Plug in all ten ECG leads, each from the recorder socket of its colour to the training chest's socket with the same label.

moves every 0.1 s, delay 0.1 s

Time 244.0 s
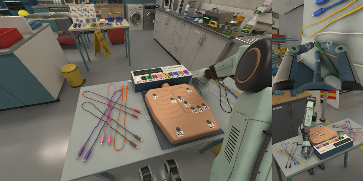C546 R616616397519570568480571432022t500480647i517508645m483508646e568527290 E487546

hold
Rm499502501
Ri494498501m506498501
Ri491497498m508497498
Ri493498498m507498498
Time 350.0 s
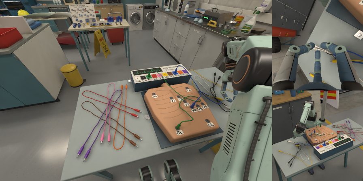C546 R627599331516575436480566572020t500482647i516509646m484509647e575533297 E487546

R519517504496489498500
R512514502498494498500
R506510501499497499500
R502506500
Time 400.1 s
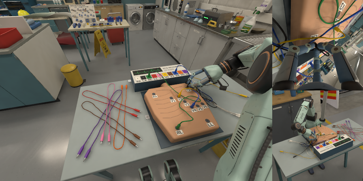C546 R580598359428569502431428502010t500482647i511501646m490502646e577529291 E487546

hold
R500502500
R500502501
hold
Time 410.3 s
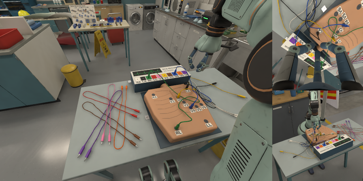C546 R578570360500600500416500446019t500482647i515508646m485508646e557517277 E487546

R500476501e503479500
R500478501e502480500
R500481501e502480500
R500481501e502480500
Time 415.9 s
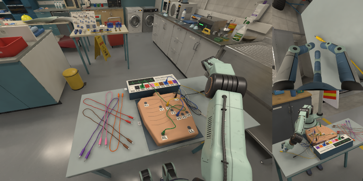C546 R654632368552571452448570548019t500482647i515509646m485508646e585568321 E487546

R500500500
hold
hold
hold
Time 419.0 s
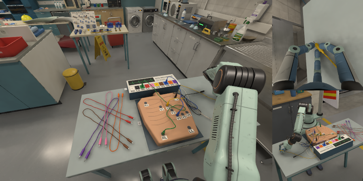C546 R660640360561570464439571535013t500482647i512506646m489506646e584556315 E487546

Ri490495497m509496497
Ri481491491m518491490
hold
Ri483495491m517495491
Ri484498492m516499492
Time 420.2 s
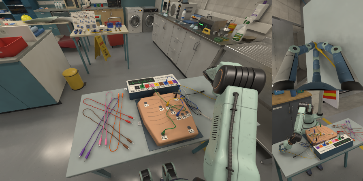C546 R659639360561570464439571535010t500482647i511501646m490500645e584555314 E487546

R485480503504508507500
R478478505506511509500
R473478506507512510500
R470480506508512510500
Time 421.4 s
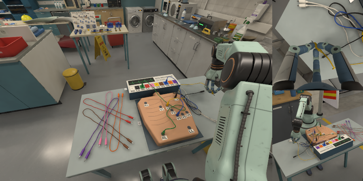C546 R623617366516596476449529581010t500482647i511501646m490500645e576539305 E487546

R465489505511513506500
R465490505512513505500
R464491506512513505500
R464491506512512504500
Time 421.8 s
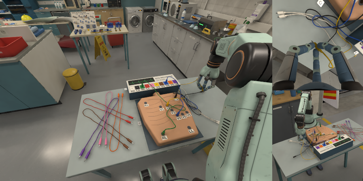C546 R608613369505599491464510593010t500482647i511501646m490500645e570531298 E487546

R465492505512512504500
R465492505513512503500
R465493505513513502500
R464493505513513502500
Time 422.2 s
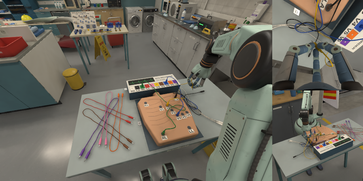C546 R592610372499600510482490598010t500482647i511501646m490500645e563523288 E487546

R464494505512512501500
R464494505512512500500
R464494505513512500500
R464495505513512500500
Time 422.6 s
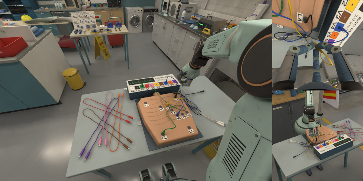C546 R576607375502596528501472596010t500482647i511501646m490500645e556517278 E487546

R465496505512512499500
R469497504510510498500
R473497504509509498500
R476498504509508498500
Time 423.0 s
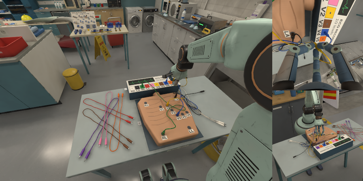C546 R562605378510589544516455588010t500482647i511501646m490500645e551514271 E487546

R477499504508508499500
R478499503507507499500
R479499503507507498500
R479499503507507497500
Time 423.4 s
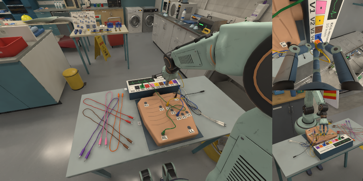C546 R552604379518583553524444579010t500482647i511501646m490500645e549513269 E487546

R478500503507508497500
R477501504507508497500
R474501505508509497500
R474502505508509496500
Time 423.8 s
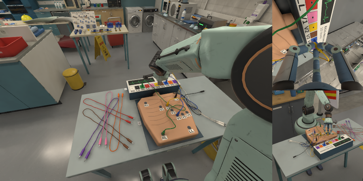C546 R542603381528576559530435570010t500482647i511501646m490500645e546514271 E487546

R474503504508509496500
R479505504506507497500
R485506503504504498500
R491505502
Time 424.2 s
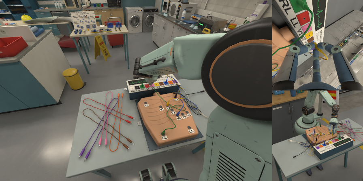C546 R532604383539568562534426559010t500482647i511501646m490500645e540517277 E487546

R496505500
R499503500500500500500
R500501500
hold
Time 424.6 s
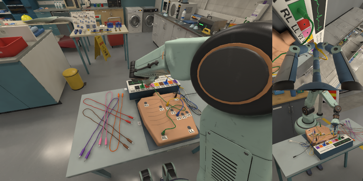C546 R529606384541566563534425557010t500482647i511501646m490500645e538519279 E487546

hold
hold
R502506501
R505511503
R509515506
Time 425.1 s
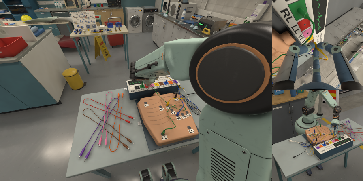C546 R530608384541566563534425557010t500482647i511501646m490500645e538519280 E487546

R512516507500500499500
R512513506
R511507505
R509502504
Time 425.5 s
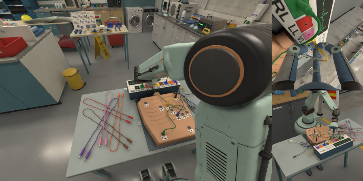C546 R535614387541566563533425557010t500482647i511501646m490500645e538521283 E487546

R506500503
hold
hold
hold
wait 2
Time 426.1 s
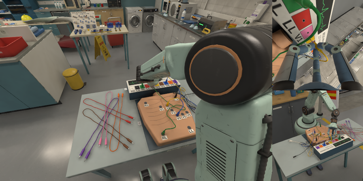C546 R537614388541566563533425557010t500482647i511501646m490500645e538521284 E487546

R501502500
R502503501500501501500
R502504501
R502503501
R502503501
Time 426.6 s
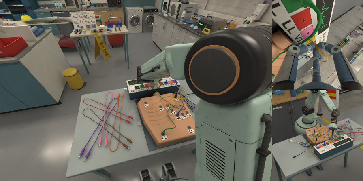C546 R537615388541566563535425557010t500482647i511501646m490500645e538522285 E487546

R503503501
R503502501
R503502501
R503502501
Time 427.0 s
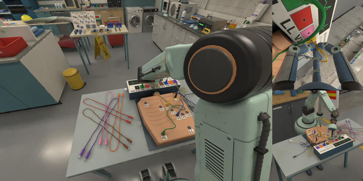C546 R539616388541566563535425557010t500482647i511501646m490500645e539522285 E487546

R502503501
R501503501
R500503500
R499504499
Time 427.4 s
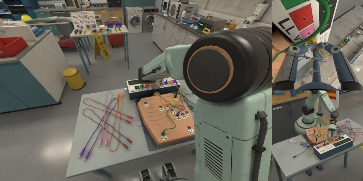C546 R539617389541566563535425557010t500482647i511501646m490500645e539522286 E487546

R499505499
R500505500
R500506500
hold
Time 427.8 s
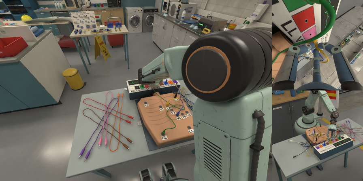C546 R539618389541566563535425556010t500482647i511503646m490501645e538523287 E487546

hold
hold
hold
hold
R500502501499500500500t500498500i507508501m492509501
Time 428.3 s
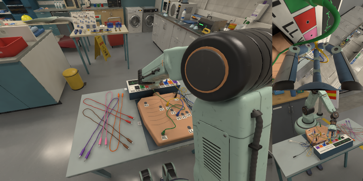C546 R539619388541566563534425556010t500482647i511503646m490502645e538523287 E487546

R501502501498500501500i509510500m490511501
R501500501495500503500i509510500m490511501
R501497501493500505500i505504500m495505501
R501496502490500507500i500499501m500500501
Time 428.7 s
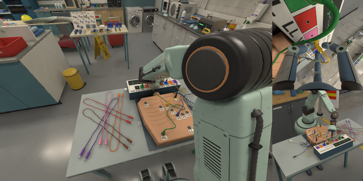C546 R539620388539571559537429560027t500481647i519512646m481512646e539523287 E487546

R502496502488500508500m502497500
R502496502487500508500i498498500
R502496502487500509500
R501496502487500510500
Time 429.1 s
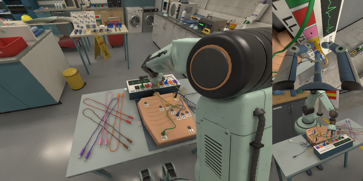C546 R540618389531584545544445571025t500480647i518511647m482510647e541523287 E487546

R501496503486500510500m501500500
R501497503485500510500
R501496503485500510500
R502497502485500510500
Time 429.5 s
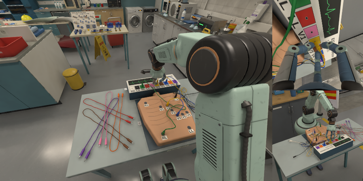C546 R540617389517595526551469580024t500480647i517510647m483510647e543526292 E487546

R502497502486500509500
R501497502487499509500
R501497502490500507500
R502498502493500505500
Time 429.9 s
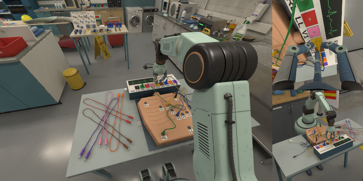C546 R540616389504600506553493585024t500480647i517510646m483510647e546532301 E487546

R501499501495500503500
hold
hold
hold
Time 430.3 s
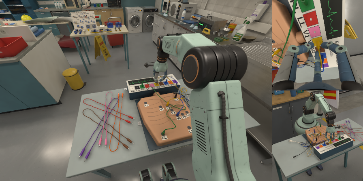C546 R541615390500600500553500585024t500480647i517510646m483510647e547536305 E487546

R502500501t500505500i496497500m504497500
R503500502
Rt500505500i496497500m504497500
Rt500505500i496498500m505498500
Rt500505500i496498500m505498500
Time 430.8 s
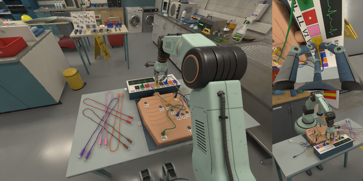C546 R541615390500600500553500585015t500485647i514508647m486507647e547536305 E487546

Rt500505500i495498500m505497500
R499500499t500505500i495497500m505497500
R499500498t500501500i497498500m505497500
R498501498i500499499m505497499
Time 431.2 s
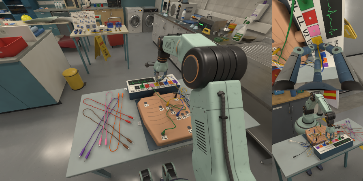C546 R541615390500600500553499585005t500490647i510506647m492505647e547536305 E487546

R498501498t500505498i494496497m505497497
R499501498499500500500t500513494i485491491m513493491
R500502499t500518490i479488486m519490486
R500505500t500514492i483490489m515492489
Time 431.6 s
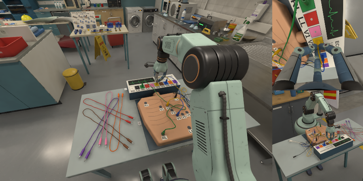C546 R541615389500600500553500585002t500492647i509506647m494503647e547535304 E487546

R500508500t500514492i482489488m516491489
R500512500t500515491i480488487m518490487
R500514500t500517490i479487485m520489486
R500513500t500518489i478486484m521489484
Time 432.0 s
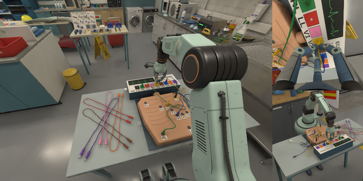C546 R541617390500600500553500585000t500493647i509506647m494503646e547536305 E487546

R500514500m520489485
R500514500t500517490
hold
hold
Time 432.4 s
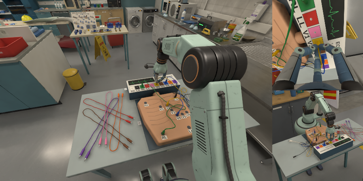C546 R541617390500600501553499585000t500493646i509506646m495503645e547536305 E487546

R500509500
R500505501
R500501501
R500498500
hold
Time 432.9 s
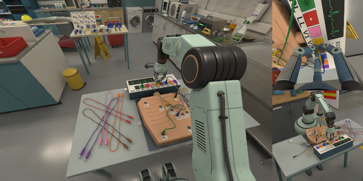C546 R541617390500600500553500585000t500493646i509506646m495502646e547536305 E487546

Rt500512493i484489490m514492490
hold
hold
Rt500513493
hold
R501498500
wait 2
R500498500t500513493m514493491
Rt500507495i489493493m508496494
Rt500496499i500499498m497502499
Rt500489500i507503500m490507501
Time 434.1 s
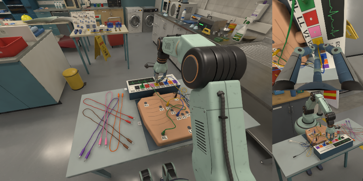C546 R541617389500600500553500585001t500492647i509506647m494502646e547536305 E487546

Rt500489500i508504500m489508501
Ri508504501
Rt500497500i504502500
Ri501501500m499501500
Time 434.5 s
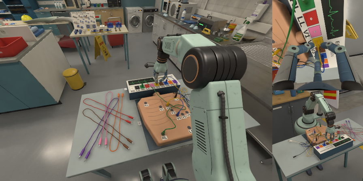C546 R541616390500600500553500585023t500480646i517510647m484510646e547536305 E487546

hold
R500500500
R500499500
R500497500
R500495500
R500495500
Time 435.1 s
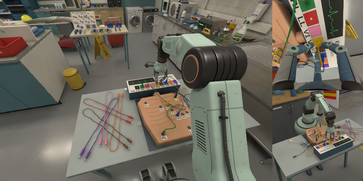C546 R541615389500600500553500585024t500480646i517510647m483510646e547536305 E487546

R500496500
hold
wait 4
R500501500
hold
